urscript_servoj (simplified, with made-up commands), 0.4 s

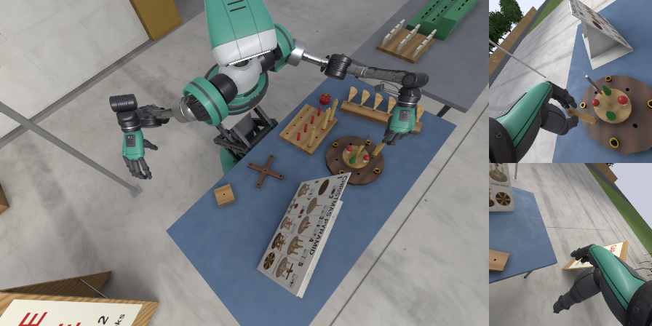R joints -52 30 130 137 -86 110 -155, 111 -508 1075, 0 0 -100, 67 -74 0, 96, tips 15 -12 123, 21 106 124, 4 106 125, -13 107 122, -28 104 102. L joints 78 30 -33 65 74 -88 -40, 659 203 942, 2 -1 -100, -51 86 -2, 13, tips 15 -32 124, 24 -60 125, 6 -60 125, -10 -43 56, -22 -41 51. Torso joints 179. Base. Camera 686 -471 1744, -41 24 -88, 70 70 -13
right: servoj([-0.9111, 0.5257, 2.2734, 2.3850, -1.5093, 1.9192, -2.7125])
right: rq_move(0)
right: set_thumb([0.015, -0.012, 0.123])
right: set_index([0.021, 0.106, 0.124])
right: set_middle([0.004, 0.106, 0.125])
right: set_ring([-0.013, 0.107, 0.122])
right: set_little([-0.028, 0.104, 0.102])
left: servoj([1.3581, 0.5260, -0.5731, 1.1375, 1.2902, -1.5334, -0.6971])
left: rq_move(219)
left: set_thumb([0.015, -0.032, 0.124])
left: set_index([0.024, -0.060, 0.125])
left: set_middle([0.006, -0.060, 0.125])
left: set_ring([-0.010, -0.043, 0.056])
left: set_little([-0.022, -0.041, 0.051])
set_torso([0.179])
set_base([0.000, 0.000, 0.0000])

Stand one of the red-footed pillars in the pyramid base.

left: servoj([1.3356, 0.5303, -0.5703, 1.1495, 1.2888, -1.5152, -0.7027])
left: rq_move(255)
left: set_thumb([0.016, -0.042, 0.121])
left: set_index([0.023, -0.055, 0.123])
left: set_middle([0.006, -0.055, 0.123])
left: set_ring([-0.010, -0.042, 0.056])
left: set_little([-0.021, -0.041, 0.052])
